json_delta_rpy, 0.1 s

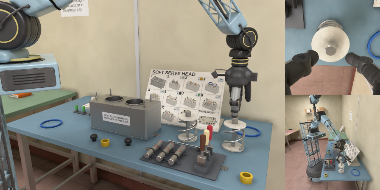R 827 -152 171, 3 1 -100, 78 62 3, 46, tips 0 -36 176, 30 122 160, 0 33 178, -30 122 160. Base. Camera 147 -847 486, 36 90 -26, 93 -38 -3

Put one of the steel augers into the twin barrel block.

{"arm": {"position": {"x": -0.1, "y": 0.0, "z": -7.8}, "grip": 0.17, "thumb": {"thumb_x": 0.0, "thumb_y": 3.9, "thumb_z": 0.0}, "middle": {"middle_x": 0.0, "middle_y": -3.2, "middle_z": 0.0}}}
